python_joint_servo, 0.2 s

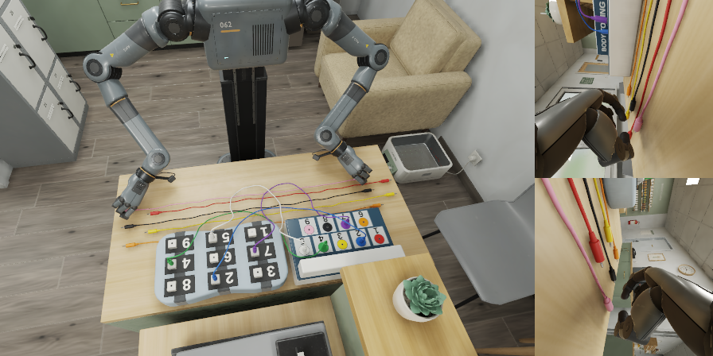R joints 3 69 -52 99 -23 -73 73, 473 -505 32, 3 -78 -63, 96 -15 23, 10, tips 17 28 108, 26 65 109, 6 44 75, -13 40 67. L joints 13 62 -65 106 -25 -86 71, 474 389 30, 8 76 -64, -97 -8 -23, 9, tips 18 -28 107, 26 -65 109, 6 -44 75, -13 -40 67. Torso joints 769. Base. Camera 1006 -110 945, -53 12 -84, 18 98 3
right.servo_j([0.061, 1.200, -0.909, 1.730, -0.408, -1.267, 1.273])
right.gripper.move(0.010)
right.move_thumb(0.017, 0.028, 0.108)
right.move_index(0.026, 0.065, 0.109)
right.move_middle(0.006, 0.044, 0.075)
right.move_ring(-0.013, 0.040, 0.067)
left.servo_j([0.222, 1.079, -1.127, 1.842, -0.430, -1.493, 1.246])
left.gripper.move(0.009)
left.move_thumb(0.018, -0.028, 0.107)
left.move_index(0.026, -0.065, 0.109)
left.move_middle(0.006, -0.044, 0.075)
left.move_ring(-0.013, -0.040, 0.067)
torso.move(0.769)
base.move(0.000, 0.000, 0.000)

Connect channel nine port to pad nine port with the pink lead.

right.servo_j([0.069, 1.162, -0.924, 1.678, -0.427, -1.256, 1.288])
right.move_middle(0.006, 0.044, 0.074)
left.servo_j([0.236, 1.061, -1.157, 1.800, -0.437, -1.479, 1.274])
left.gripper.move(0.010)
left.move_middle(0.006, -0.044, 0.074)
